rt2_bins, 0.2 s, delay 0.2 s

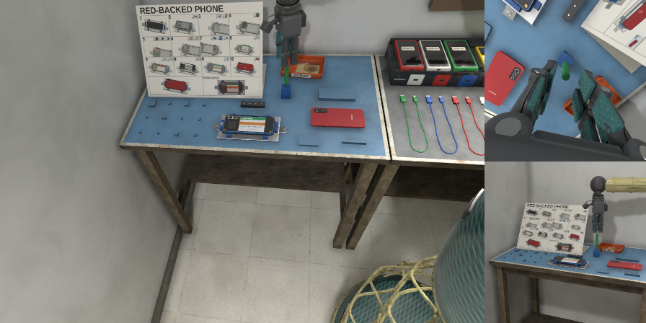R 790 -229 983, 0 -1 -100, 85 -53 0, 33. Base. Camera 271 425 1585, 46 -37 -81, -72 -69 -9

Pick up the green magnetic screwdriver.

0 129 128 118 128 128 128 191 128 128 128
